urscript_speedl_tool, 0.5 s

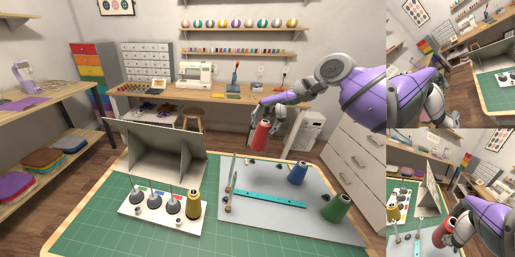R 231 270 427, -13 99 -11, -65 0 76, 36, tips 15 20 124, 23 71 125, 6 72 125, -10 42 56. L -471 119 140, 0 100 0, 20 0 -98, 40, tips 15 -9 116, 15 -84 116, 7 -43 74, -10 -40 66. Base. Camera 560, 0 54 84, 100 0 0

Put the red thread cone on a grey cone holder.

speedl(in_tool([0.220, 0.094, -0.022, 0.00, 0.00, 0.00]), a=5) # right
rq_move(198) # right
set_thumb([0.000, 0.000, 0.000]) # right
set_index([0.000, 0.000, 0.000]) # right
set_middle([0.000, 0.000, 0.000]) # right
set_ring([-0.001, 0.002, -0.002]) # right
speedl(in_tool([0.000, 0.000, 0.000, 0.00, 0.00, 0.00]), a=5) # left
rq_move(151) # left
set_thumb([0.000, 0.000, 0.000]) # left
set_index([0.000, 0.000, 0.000]) # left
set_middle([0.000, 0.000, 0.000]) # left
set_ring([0.000, 0.000, 0.000]) # left
set_base([0.000, 0.000, 0.000])
